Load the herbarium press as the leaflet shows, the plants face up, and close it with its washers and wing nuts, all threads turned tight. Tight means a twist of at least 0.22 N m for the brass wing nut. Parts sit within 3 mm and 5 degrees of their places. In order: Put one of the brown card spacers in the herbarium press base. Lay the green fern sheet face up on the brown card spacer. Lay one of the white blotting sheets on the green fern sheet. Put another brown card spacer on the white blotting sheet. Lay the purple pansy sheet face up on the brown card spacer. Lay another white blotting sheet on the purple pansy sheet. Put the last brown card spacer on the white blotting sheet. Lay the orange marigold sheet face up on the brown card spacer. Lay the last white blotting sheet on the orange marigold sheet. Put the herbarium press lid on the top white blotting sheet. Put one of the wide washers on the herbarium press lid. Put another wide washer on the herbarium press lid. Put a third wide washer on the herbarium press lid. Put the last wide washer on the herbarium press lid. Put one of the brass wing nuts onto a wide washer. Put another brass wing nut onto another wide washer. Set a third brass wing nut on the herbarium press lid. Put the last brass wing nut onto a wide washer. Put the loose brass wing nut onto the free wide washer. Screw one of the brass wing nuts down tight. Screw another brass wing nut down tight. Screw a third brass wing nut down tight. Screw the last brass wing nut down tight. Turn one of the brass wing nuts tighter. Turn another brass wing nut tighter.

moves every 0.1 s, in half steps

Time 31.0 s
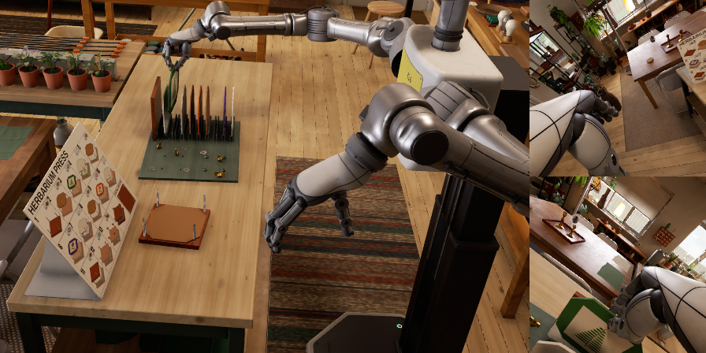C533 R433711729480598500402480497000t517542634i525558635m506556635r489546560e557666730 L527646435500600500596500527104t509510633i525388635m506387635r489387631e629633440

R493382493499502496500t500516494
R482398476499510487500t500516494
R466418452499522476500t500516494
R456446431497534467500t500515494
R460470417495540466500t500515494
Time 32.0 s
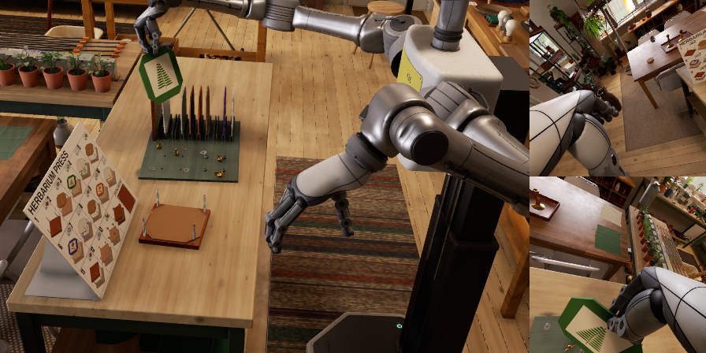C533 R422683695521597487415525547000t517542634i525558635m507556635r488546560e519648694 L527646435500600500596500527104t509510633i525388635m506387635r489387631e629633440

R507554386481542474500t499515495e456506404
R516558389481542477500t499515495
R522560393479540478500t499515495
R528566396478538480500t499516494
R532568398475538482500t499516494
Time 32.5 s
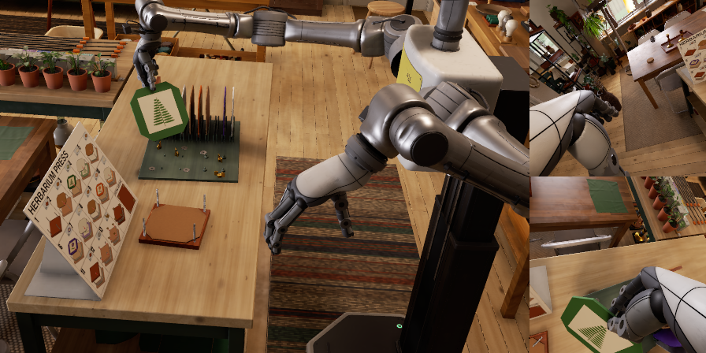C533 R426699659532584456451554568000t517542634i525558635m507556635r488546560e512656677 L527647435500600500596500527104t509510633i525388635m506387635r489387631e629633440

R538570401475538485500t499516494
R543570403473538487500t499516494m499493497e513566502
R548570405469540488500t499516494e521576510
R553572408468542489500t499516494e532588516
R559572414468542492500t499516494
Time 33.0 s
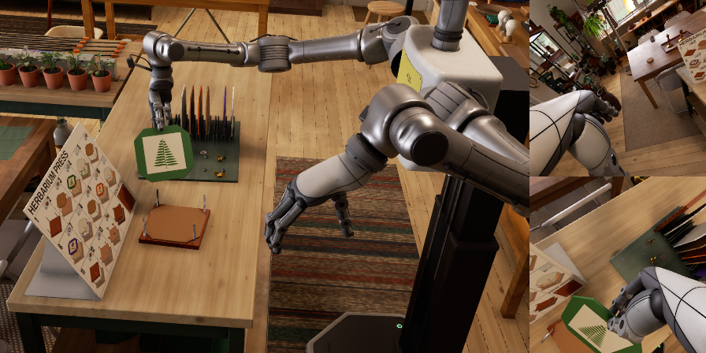C533 R437718630518565427484576563000t517542634i525558635m507556635r488546560e518677679 L527647435500600501596500527104t509510633i525388635m506387635r489387631e629633440

R563568421468542495500t499516494
R565562432468538498500t499516494
R559558446470532501500t499516494
R546556464479522501500t499516494
R529560481489512500500t498516494
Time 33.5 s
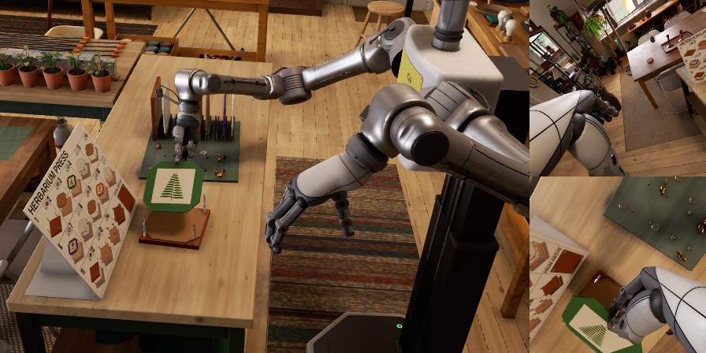C533 R452734613493544411504590544000t517542634i525558635m507556635r488546560e535704684 L527646435500600501596500527104t509510633i525388635m506387635r489387631e629633440

R514558492t498516494
R506546500500502500500t498516494
R503528503t498516494i499493497
R503512503t498516494
Rt498516494
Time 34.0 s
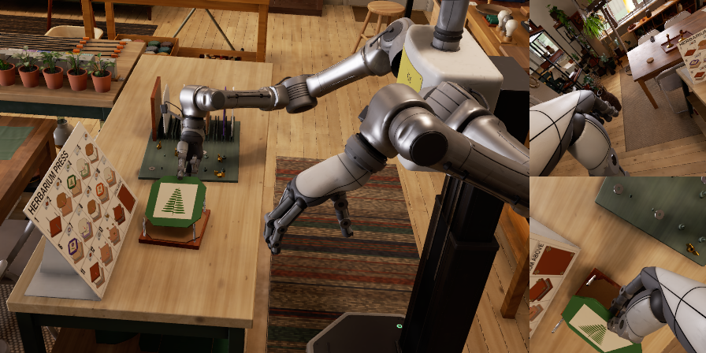C533 R453744611491543410505590543000t517542634i525558635m507556635r488546560e538709683 L527647435500600501596500527104t509510633i525388635m506387635r489387631e629633440

Rt498516494
Rt498516494
R501506501501498501500t498516494
R500518503503496500500t498516494
R498534504504496499500t498516494
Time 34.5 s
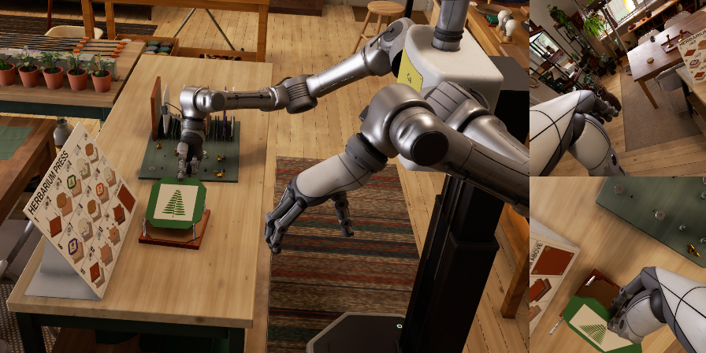C533 R453745611492544411504590544000t517542634i525558635m507556635r488546560e538709682 L527647435500600500596500527104t509510633i525388635m506387635r489387631e629633440

R497548506507496499500t498516494
R497552506510496502500t498516494
R498550504513496502500t498516494
R501548501513496499500t497515494
R501544501513498499500t497515494m499492495
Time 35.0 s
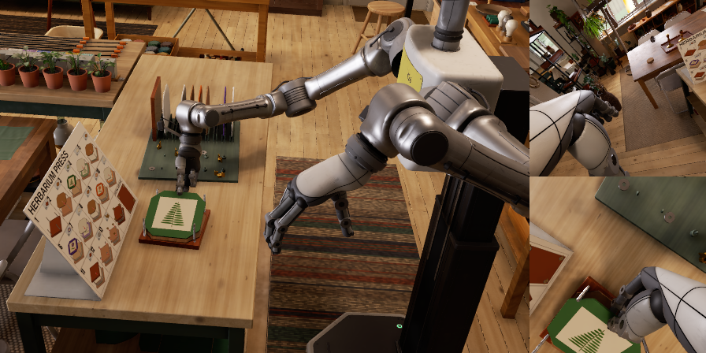C533 R452759612496552415503585552000t517542634i525558635m507557636r488546560e536709677 L527646435500600500596500527104t509510633i525388635m506387635r489387631e629633440

R501534504511500500500t497515495
R503522506t497514495m499490495
R503510506t497514495
Rt497514495
Rt497514495m500489494
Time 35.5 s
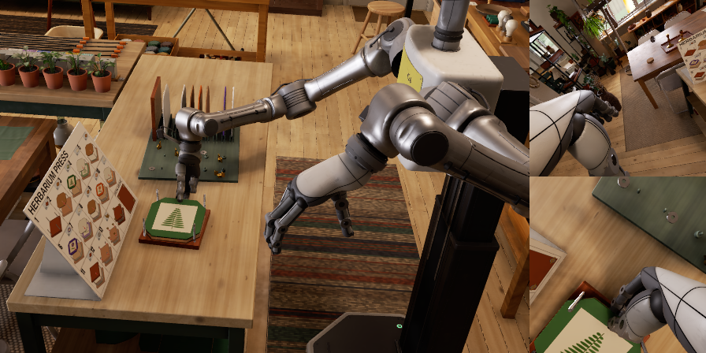C533 R452764613496556417502583556000t517543634i525559635m506558636r488546560e536710676 L527647435500600500596500527104t509510633i525388635m506387635r489387631e629633440

R501502501t497514495
Rt496514495
R503502503t498507498i499496499m499495497
R504500504t500499500i500499500m499500500
R507500507i500501500m499500500
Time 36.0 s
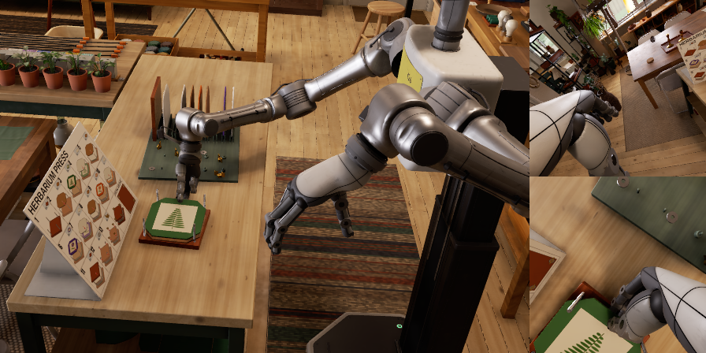C533 R452764613496556417503583556001t517542634i526560636m507559637r488546560e537710676 L527647435500600501596500527104t509510633i525388635m506387635r489387631e629633440

R508502512500502500500m500501500
R508504514500504500500t500499500
R507506516500506500500i500501500m500501500
R504506516500506500500t500499499i500503499m500502499
R503504511500506500500t500499500i500502500
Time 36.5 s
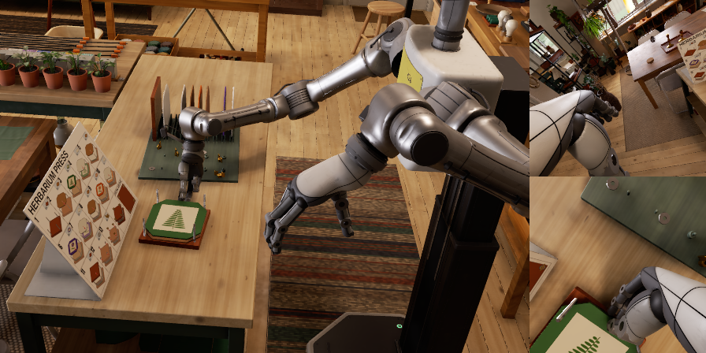C533 R454765616493556418505583556005t517540634i526561635m506561637r488546560e539711678 L527646435500600500596500527104t509510633i525388635m506387635r489387631e629633440

R503504506m500502499r500499502
R503502500m500502500r500499505
R502502493r501497507
R500500489m500501500r501498507
R500500489t500499501r500499506
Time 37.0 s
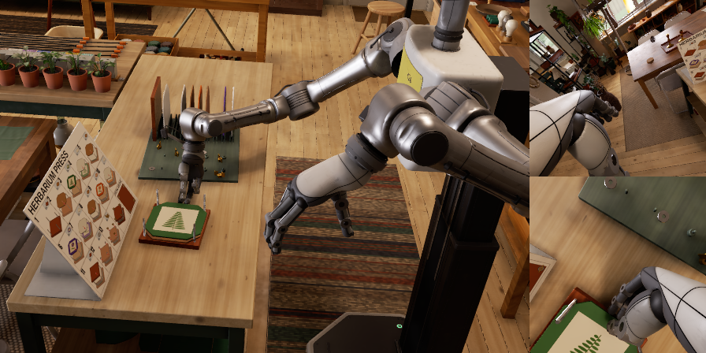C533 R454766616492557418506582556008t517539634i526563636m506563636r489544566e539712678 L527647435500600500596500527104t509510633i525388635m506387635r489387631e629633440

R502500493t500499500
R503496500
R503488509e494490511
R503474511
R502456514
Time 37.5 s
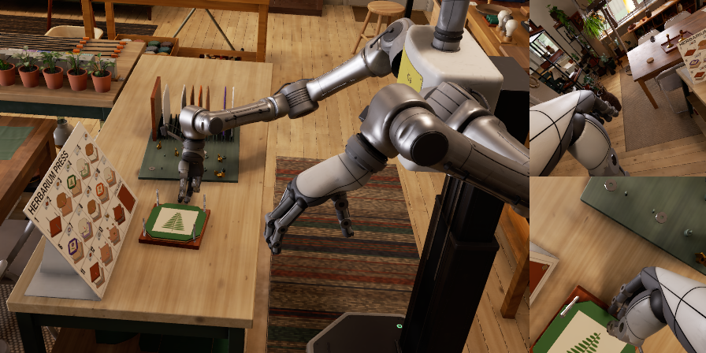C533 R454762616491557418506582556009t516538634i526563636m507564636r489543571e539711680 L527647435500600501596500527104t509510633i525388635m506387635r489387631e629633440

R503450511
R501458507
R501474504
R501490501
Ri500501500
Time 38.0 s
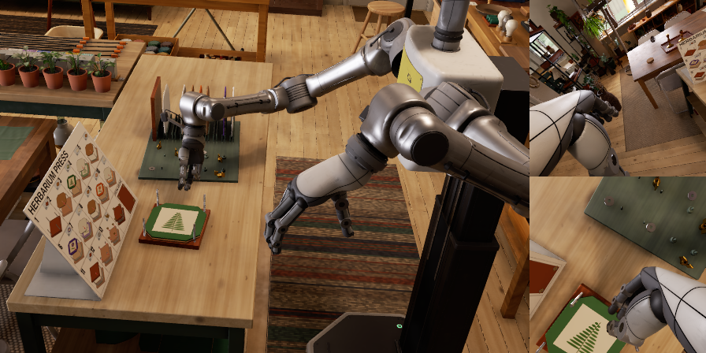C533 R454753617491557418506582556009t516538634i526563636m507564636r489543571e538708682 L527647435500600501596500527104t509510633i525388635m506387635r489387631e629633439

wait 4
R503502503
hold
R503500503
hold
hold
R501516501
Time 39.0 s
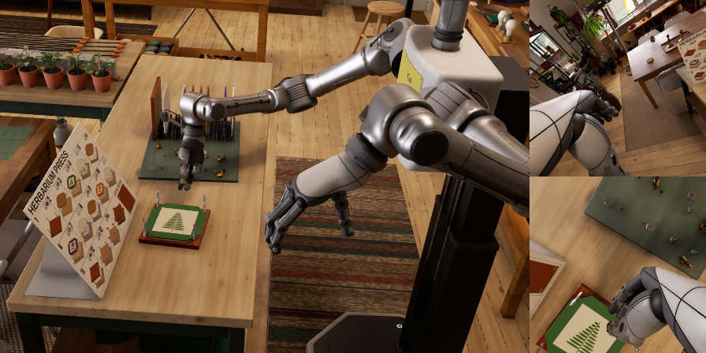C533 R454753617492557418506582556010t516538634i526563636m507564636r489543571e538708682 L527647435500600500596500527104t509510633i525388635m506387635r489387631e629633440

R501532499
R502546496
R502552496
R502542493
R502526490
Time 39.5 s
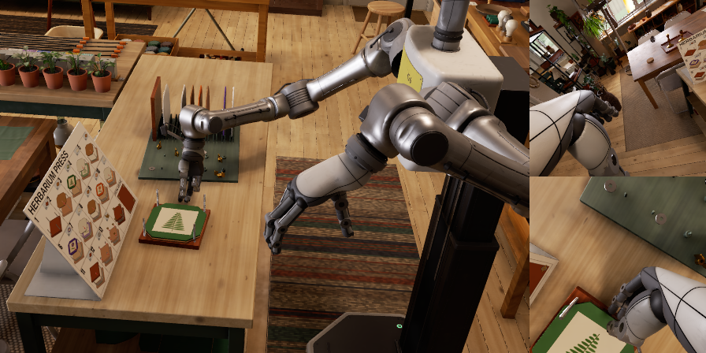C533 R454764615492556418506583556010t516538634i526563636m507564636r489543571e539711679 L527647435500600500596500527104t509510633i525388635m506387635r489387631e629633439

R502512493
R500502497
R501492504
R503482511
R505464514
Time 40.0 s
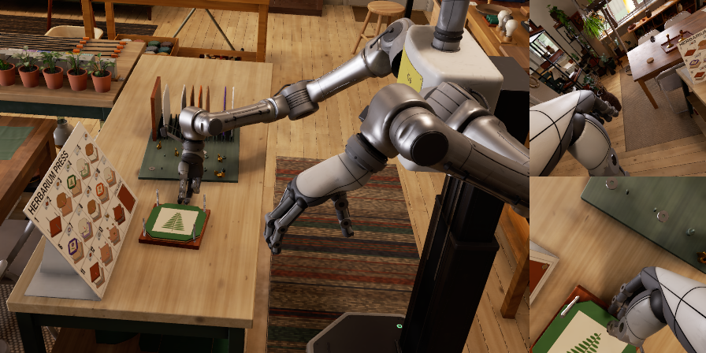C533 R453763615492557418506582556010t516538634i526563636m507564636r489543571e539711678 L527647435500600501596500527104t509510633i525388635m506387635r489387631e629633440

R504450513e492480521
R503454509e490478518
R501464507
R501480504
hold
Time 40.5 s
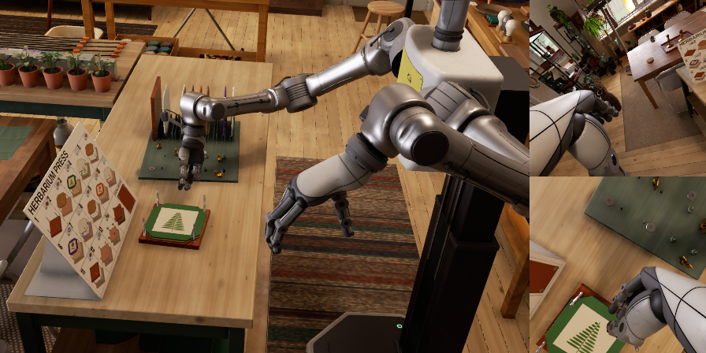C533 R454753617491557418506582556010t516538634i526563636m507564636r489543571e538708683 L527647435500600501596500527104t509510633i525388635m506387635r489387631e629633440

hold
R507484519500488500500
R512466541500476500500
R517450567500462500500
R522440587500450500500
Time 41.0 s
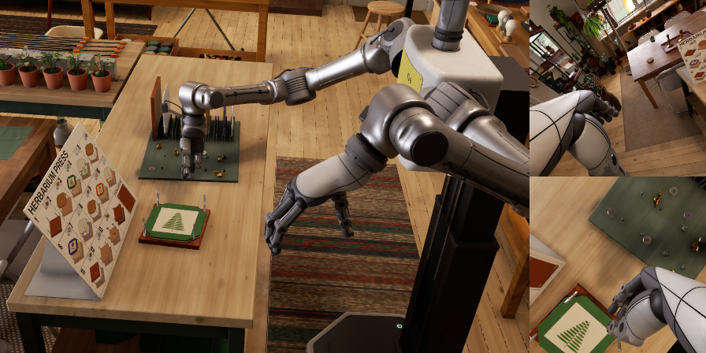C533 R456746625505557418496582557010t516538634i526563636m507564636r489543571e537703689 L527647435500600501596500527104t509510633i525388635m506387635r489387631e629633440

R523436600503446500500
R526438605508448503500
R528444605517450506500
R528446605524452510500
R530450604528456518500
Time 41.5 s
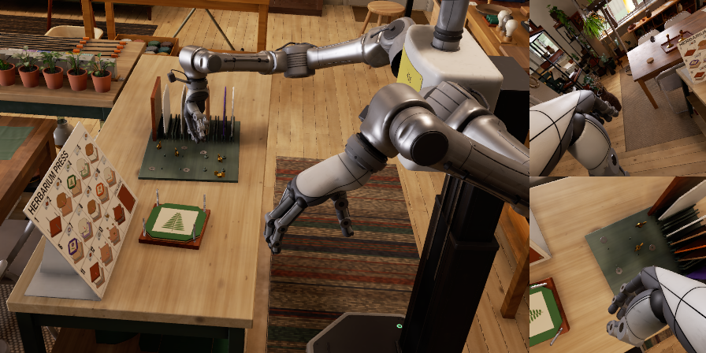C533 R464730654538567436465574558010t516538634i526563636m507564636r489543571e538688705 L527647435500600501596500527104t509510633i525388635m506387635r489387631e629633440

R531454605528458520500
R534460606526458522500
R534464606525458523500
R533466604523458527500
R533470604521458527500e577452570
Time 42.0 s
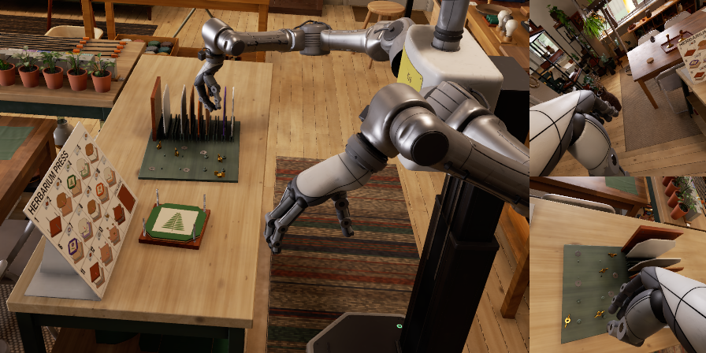C533 R472720684538588472429547552010t516538634i526563636m507564636r489543571e552677724 L527646435500600501596500527104t509510633i525388635m506387635r489387631e629633440

R533474601518458530500
R533480598516460532500
R534488594512460533500
R532492591509460533500
R529498586508460534500
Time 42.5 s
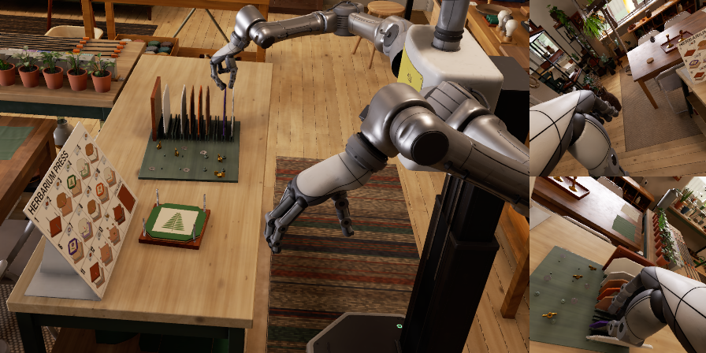C533 R480715711516599496404516522010t516538634i526564636m507564636r489543571e580664740 L527646435500600501596500527104t509510633i525388635m506387635r489387631e629633439

R526504580505462537500
R525514570502470537500
R521522560501480535500
R514532544499490528500
R511540529500496520500
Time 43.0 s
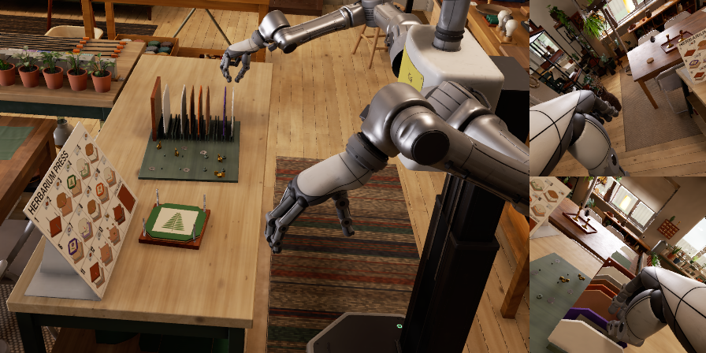C533 R484718728486599500401486498010t516538634i526564636m507564636r489543571e603658745 L527646435500600501596500527104t509510633i525388635m506387635r489387631e629633439

R505540514
R503532506
R503518500
hold
hold
